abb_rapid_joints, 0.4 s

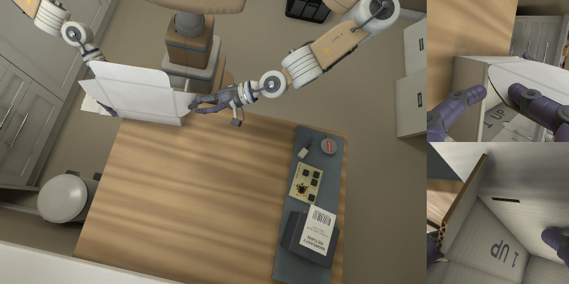R joints 54 49 -82 116 -20 -31 -44, 437 -119 865, 55 56 -62, -83 42 -37, 83, tips 0 -48 146, 0 52 146. L joints 75 56 -88 105 -29 15 -111, 434 134 952, 22 -82 -53, 20 -49 85, 20, tips 0 18 146, 0 -19 147. Torso joints 493. Base. Camera 703 215 1547, -28 -2 -96, -21 98 5
T_ROB_R: MoveAbsJ [54.3,49.2,-82.2,116.2,-20.2,-31.3,-43.7], vmax, fine, tool0;
T_ROB_R: g_MoveTo 83.5;
T_ROB_R: Set_thumb [0.0,-48.3,146.2];
T_ROB_R: Set_index [0.0,51.8,145.9];
T_ROB_L: MoveAbsJ [74.9,55.9,-88.0,105.3,-29.0,15.3,-110.9], vmax, fine, tool0;
T_ROB_L: g_MoveTo 20.5;
T_ROB_L: Set_thumb [0.0,18.2,145.9];
T_ROB_L: Set_index [0.0,-18.8,146.6];
Set_torso [493.0];
Set_base [0.0,0.0,0.0];

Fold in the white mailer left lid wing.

T_ROB_R: MoveAbsJ [53.2,48.3,-83.3,115.3,-18.2,-33.5,-47.9], vmax, fine, tool0;
T_ROB_R: g_MoveTo 80.5;
T_ROB_R: Set_thumb [0.0,-41.4,146.5];
T_ROB_R: Set_index [0.0,54.9,146.5];
T_ROB_L: MoveAbsJ [72.7,56.5,-88.6,120.3,-25.1,-2.7,-95.9], vmax, fine, tool0;
T_ROB_L: g_MoveTo 22.5;
T_ROB_L: Set_thumb [0.0,20.2,146.2];
T_ROB_L: Set_index [0.0,-18.3,146.1];
Set_torso [492.0];
